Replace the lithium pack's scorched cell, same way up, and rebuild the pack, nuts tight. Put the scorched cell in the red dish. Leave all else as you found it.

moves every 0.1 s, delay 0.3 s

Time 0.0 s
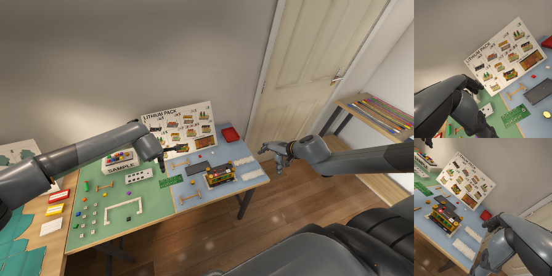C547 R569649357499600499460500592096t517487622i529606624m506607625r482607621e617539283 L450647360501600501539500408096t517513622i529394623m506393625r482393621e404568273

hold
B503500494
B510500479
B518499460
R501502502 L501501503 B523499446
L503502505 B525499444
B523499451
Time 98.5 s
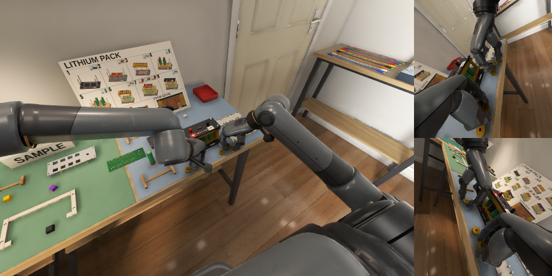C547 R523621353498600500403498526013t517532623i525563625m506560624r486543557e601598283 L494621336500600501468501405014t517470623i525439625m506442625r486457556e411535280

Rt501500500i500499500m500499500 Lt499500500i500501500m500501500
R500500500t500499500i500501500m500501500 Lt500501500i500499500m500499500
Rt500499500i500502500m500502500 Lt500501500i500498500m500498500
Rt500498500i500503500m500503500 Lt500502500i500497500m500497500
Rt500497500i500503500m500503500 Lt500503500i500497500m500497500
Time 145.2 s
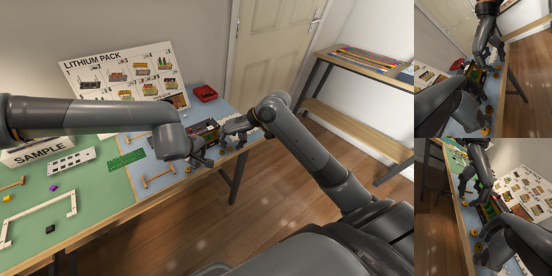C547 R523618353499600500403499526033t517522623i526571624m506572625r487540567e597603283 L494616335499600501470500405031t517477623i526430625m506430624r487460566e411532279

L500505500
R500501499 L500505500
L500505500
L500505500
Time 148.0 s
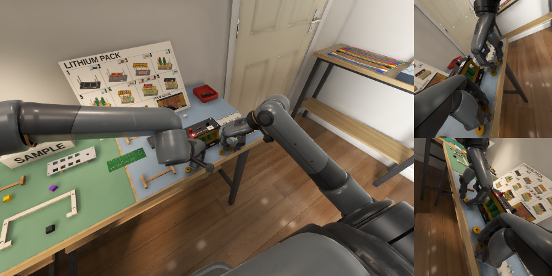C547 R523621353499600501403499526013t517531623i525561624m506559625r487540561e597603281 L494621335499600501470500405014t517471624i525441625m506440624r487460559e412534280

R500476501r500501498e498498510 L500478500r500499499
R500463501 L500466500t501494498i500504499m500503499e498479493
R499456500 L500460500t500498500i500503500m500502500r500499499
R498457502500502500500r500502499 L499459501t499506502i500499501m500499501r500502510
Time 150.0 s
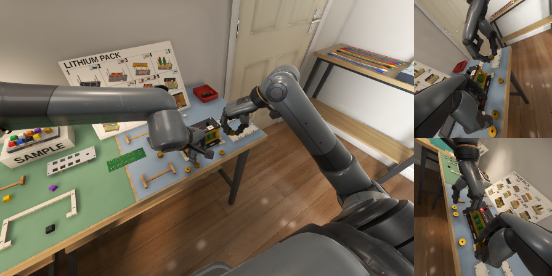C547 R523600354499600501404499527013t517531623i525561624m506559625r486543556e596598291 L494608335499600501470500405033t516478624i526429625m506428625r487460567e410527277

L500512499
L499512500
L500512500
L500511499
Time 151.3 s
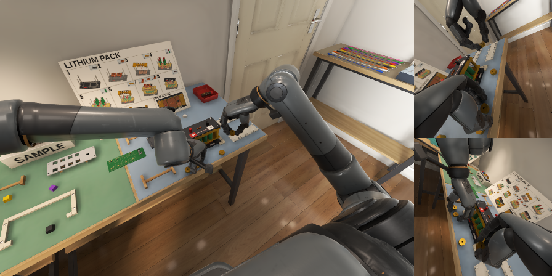C547 R523600354499600501404499527013t517531623i525561624m506559625r486543556e596598291 L494621335500600501470501405034t516478624i526429625m506428625r487460567e412534280

Lt500496500i500505500m500505500
Lt500496500i499506500m500505500
Rt500510497m500494497 Lt500495500i499506500m500505500
Lt501500500i499506500m500501500
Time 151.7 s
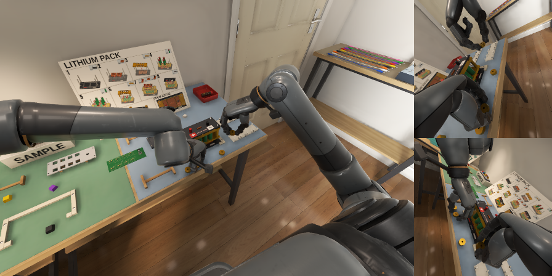C547 R523600354499600501404499527013t517531623i525561624m506559625r486543556e596598291 L494621335500600501470501405023t517472624i525433625m506434625r487460567e412534280

Lt500501500i499507500
Lt500496499i500503499m500503499
Lt500490497i500503498m500505498r500499498
Lt501486496i500503498m500506498r500500497
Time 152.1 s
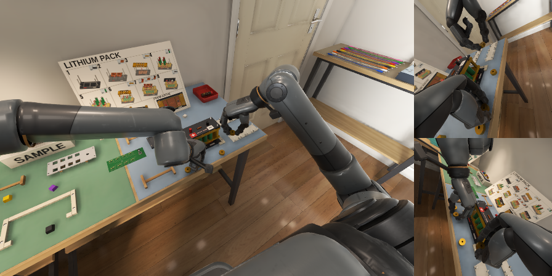C547 R523600354499600501404499527013t517531623i525561624m506559624r486543556e596598291 L494621335500600501470501405016t517470624i525438625m506438625r487460567e412534280

Li500505499
Li500505499r500500497
Lm500507497r500500497
Lr500500497
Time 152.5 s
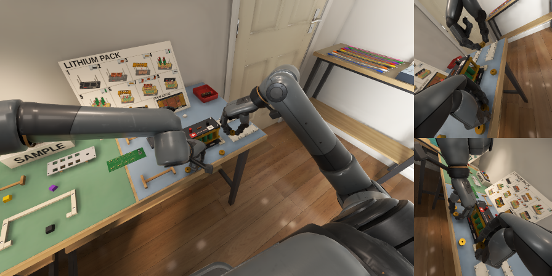C547 R523600354499600501404499527013t517531623i525561624m506559624r486543556e596598291 L494621335500600501470501405014t517469623i525439625m506438625r487460565e412534280

hold
Lt501489497r500500497
L499497500
L500483500
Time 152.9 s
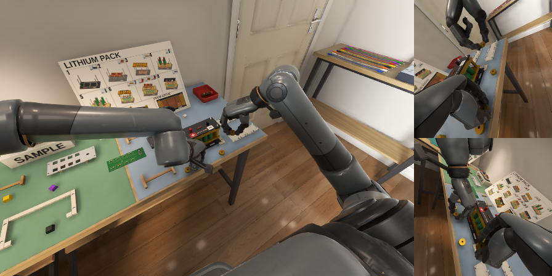C547 R523600354499600501404499527013t517531623i525561624m506559624r486543556e596598291 L494621335500600501470501405013t517468623i525439625m506438625r487460562e412534280

R499497501500501500500 L500468500t501491498i500504499m500505498r500499498
R497486503500503500500 L500459500t501492498i500503499
R493480507499506500500 L500457501r500499499
R487485514500512500500 L498458504r500498499
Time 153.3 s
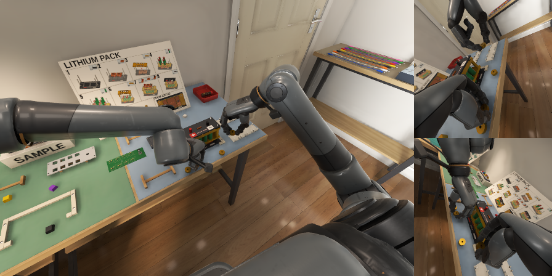C547 R523600354499600501404499527013t517531623i525561624m506559624r486543556e596598291 L494618334499600501470500405013t517468623i525440625m506438625r487460559e411532279

R483495520500516500500 L493465510
R482499521500517500500 L487477521
R481500521500518500500 L482488530
R481500521500518500500 L479497533
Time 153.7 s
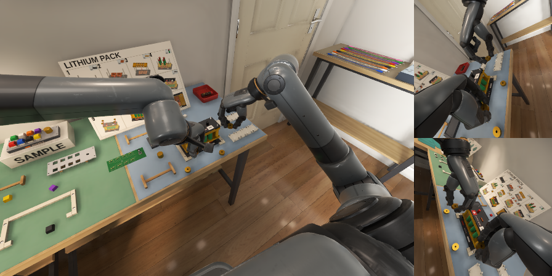C547 R520594357499600500407499537013t517531623i525561624m506559624r486543556e594596297 L493600335499600501470501405014t517469624i525439625m506438625r487458557e409524275

R481500521501518500500 L478500533500500499500
R481500520501518500500 L480501530t500491498i500504499
R483501518500516500500 L484501525
R489505512500511500500 L490506516t500492498i500503499
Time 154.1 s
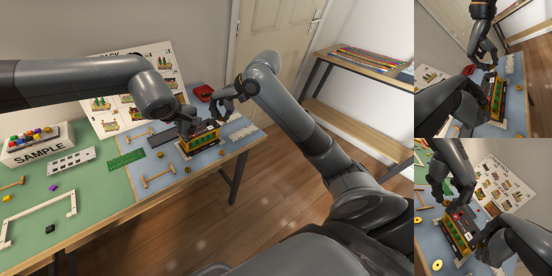C547 R512594367500600499420500561013t517531623i525561624m506559624r486543556e589594304 L486593347499600501470500405014t517469624i525439625m506438625r486457557e407525274

R495509506501506500500 L496508508
R498506502 L499505503
hold
R500500500 L500500499
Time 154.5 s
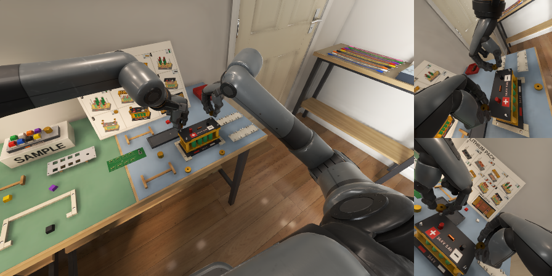C547 R505595374500600499436500577013t517531623i525561624m506559624r486543556e583593309 L479595357500600500470500405014t516469624i525440625m506438625r486457557e407530275

hold
L500500500
hold
hold
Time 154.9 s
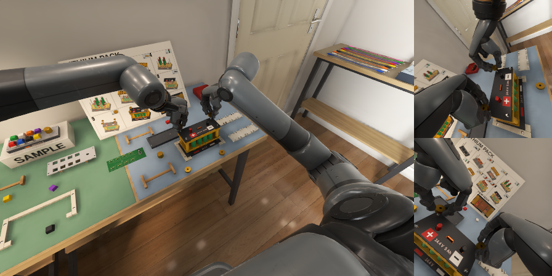C547 R504596375500600500438499578013t517531623i525561624m506559624r486543556e582593309 L479596358500600501470501405014t516469624i525439625m506438625r486457557e406531276

R500502500 L500503500
R499505500 L501506500
R499506500 L501507500
R500505500 L500506500
R500503500
hold
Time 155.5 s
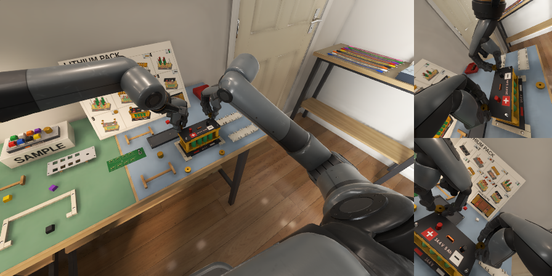C547 R504597375500600500438500578013t517531623i525561624m506559624r486543556e582594309 L479597358500600501470501405014t516469624i525439625m506438625r486457557e407532276

hold
Rt501508498i500497499m500496498 Lt501493498i500502499m500504498
Rt500503500i500499500m500499500 Lt500498500i500501500m500501500
Rt500499500i500501500m500501500 Lt500501500i500499500m500499500
Rt500499500i500501500m500501500 Lt500501500i500499500m500499500
Rt500498500i500502500m500502500 Lt500502500i500498500m500498500
Rt500498500i500503500m500503500 Lt500502500i500497500m500497500
Rt500494500i501506500m500508500r500499502 Lt500505500i501493500m500495500r500501501
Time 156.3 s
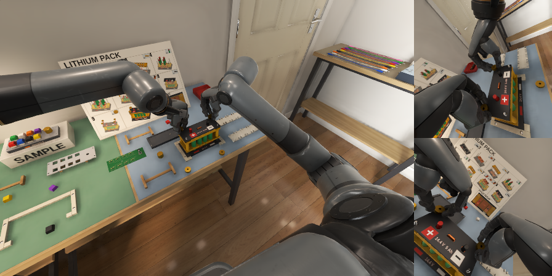C547 R504599375500600500438499578016t517529624i525562624m506560625r486543556e582594308 L479599358500600501470501405016t516470624i525439625m506437625r486457557e407532276

Rt500493500i501508500m500511500r500499505 Lt500507500i501491500m500492500r500501505
Rt500496500r500499505 Lr500503506
Rr500499505 Lm500497500r500502507
Rm500501500r500499505 Lr500501505
Rr500499505
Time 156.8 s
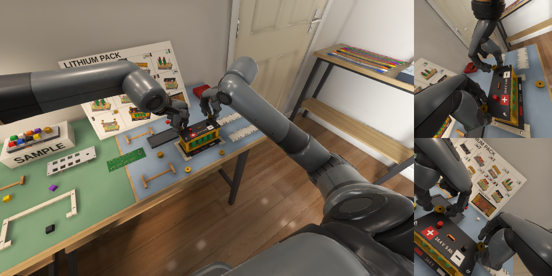C547 R504599375500600500438499578028t517524624i525568624m506567624r487542558e582594308 L479599358500600501470501405027t516475624i525432625m506432625r487458558e407532276

Lr500500502
hold
Lr500500501
hold
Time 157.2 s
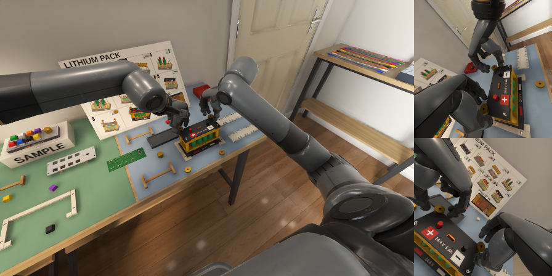C547 R504599375500600500438499578033t517522624i526571624m506572625r487541565e582594308 L479599358500600501470501405034t516478624i526428625m506428625r487460565e407532276

R500498499 L500498499e501494499
R502490496500498500500 L501490494e500489497
R504482492500495500500 L503482487e495488493
R508487484500489500500 L506488471
R511496477500484500500 L508499457
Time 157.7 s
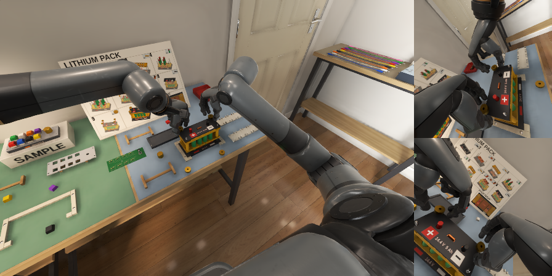C547 R504599375500600500438500578033t517522624i526571624m506572625r487541566e582594308 L479599358500600500470500405034t516479624i526428625m506428625r487460567e407531276

R513502474500482500500 L510506449
R513502474499482500500 L510509449500501500500
R512503475499483500500 L507520461
R512503475500483500500 L504531474
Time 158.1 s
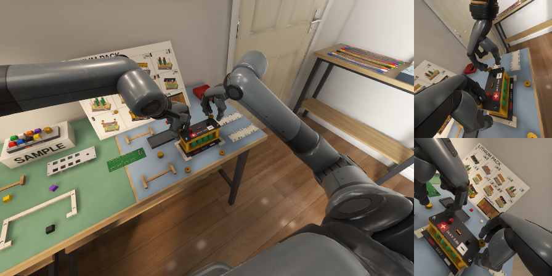C547 R507594369500600500427499568033t517522624i526571624m506572625r487541566e587594306 L481595347500600501470501405034t516479624i526428625m506428625r487460567e404526272

R512506475500482500500e509508483 L503532486
R512510476499483500500 L502524496
R510520481499487500500 L500514500
R507528487499491500500
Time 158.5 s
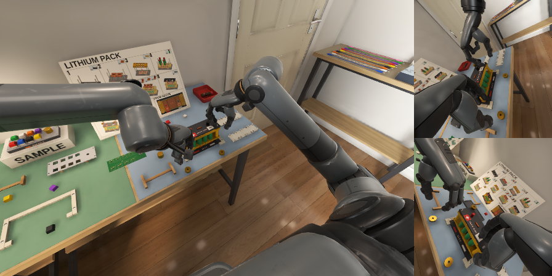C547 R513595357500600501411499546033t517522624i526571624m506572625r487541566e593595299 L484603329500600501469501405034t516479624i526428625m506428625r487460567e401525269

R503528493499495500500 L500501500
R501523498
R500514500
R500506500
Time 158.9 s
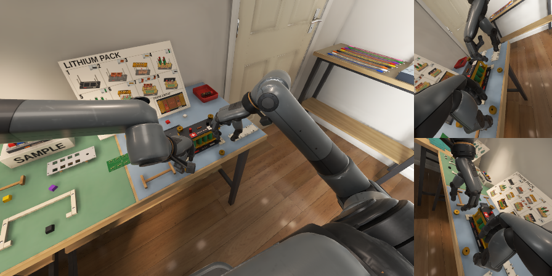C547 R517603349499600500404499527033t517522624i526571624m506572625r487541566e596599290 L485610328500600501469501405034t516479624i526428625m506429625r487460567e401528270

hold
hold
hold
hold
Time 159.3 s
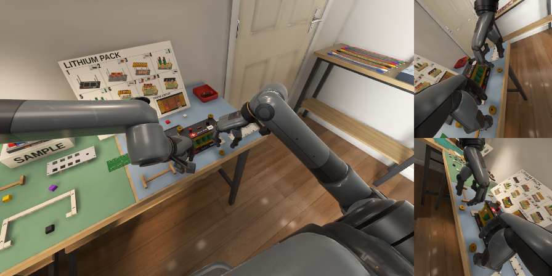C547 R517610348499600499403499525033t517522624i526571624m506572625r487541566e597600287 L485610328500600501469501405034t516479624i526428625m506429625r487460567e401528270

hold
R497509499501500500500 L501509502
R494517499 L502518505
R495519500 L502520504e504510507
R497517500 L501518502e503506505
R499514499 L500514501
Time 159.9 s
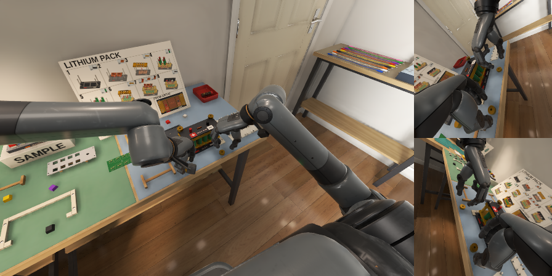C547 R516613348499600500403499525033t517522624i526571624m506572625r487541566e597601286 L485613329500600501469501405034t516479624i526428625m506429625r487460567e402529271

R499511499 L500512500501500499500
R500506500
L499502500
hold
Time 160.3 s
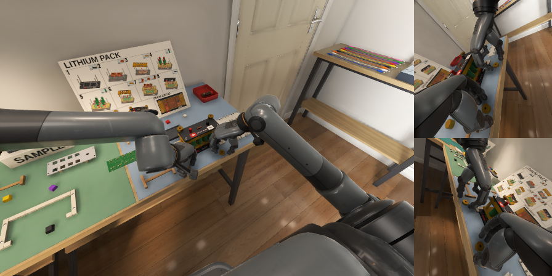C547 R515619348499600500403499525033t517522624i526571624m506572625r487541566e596603284 L486620330500600501469501405034t516479624i526428625m506429625r487460567e403532274

hold
Rt500505500i500496500m500495500 Lt501493500i499506500m500506500
hold
Rt500505500i500496500m500495500 Li499506500m500506500
Rt500504500i500496500m500495500 Lt500493500i499506500m500506500
R500501500t500504500i500496500m500495500 Lt500493500i499506500m500506500
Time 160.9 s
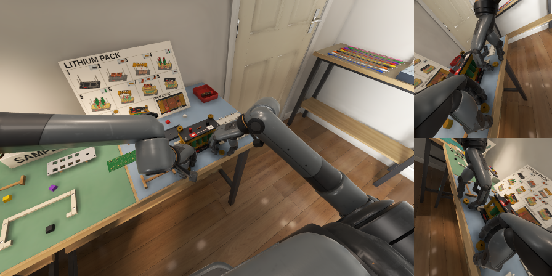C547 R515620348499600500403499525031t517523624i526571624m506571625r487541566e596603283 L486621330501600502469502405033t516478624i526429625m506430625r487460567e403534274

Rt500504500i500496500m500495500 Lt500492499i499506499m500506499
Rt500505500i500496500m500495500 Lt500490499i499507500m500506500
Rt500502500i500496500m500495500 Lt500495499i500501500m500501500
Ri500499500m500499500 Lt501491498i500502499m500502499r500500499
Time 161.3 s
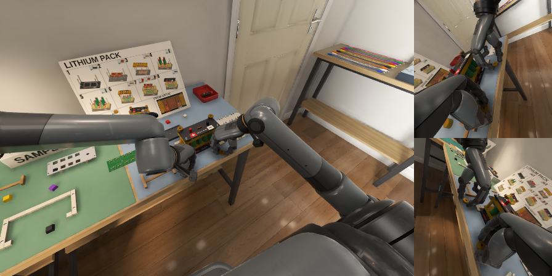C547 R515620348499600500403499525019t517529624i525565624m506564625r487541566e596603283 L486621330501600501469502405019t516474625i525438625m506438625r487460567e403534274

Rt501506498i500499499m500498498r500500499 Lt501487496i500504498m500503497r500500497
Rt501511497i500497499m500497498r500500497 Lt501485496i500506498m500505497
Rt501512497i500496499m500495498 Lr500500497
Rt501510497i500495499m500495498r500500497 Lr500500497
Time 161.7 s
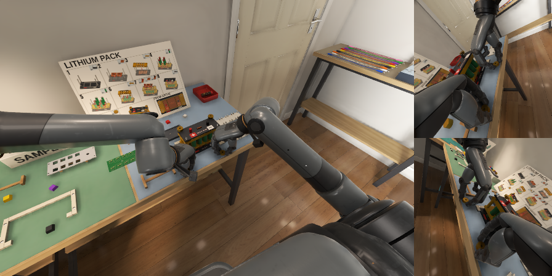C547 R515620348499600500403499525015t517530624i525562625m506560625r487541566e596603283 L486621330501600501469502405015t516472625i525440625m506440625r487460567e403534274

Ri500494498m500494498r500500497 Lr500500497
Lr500500497
Rr500500497
Lr500499497
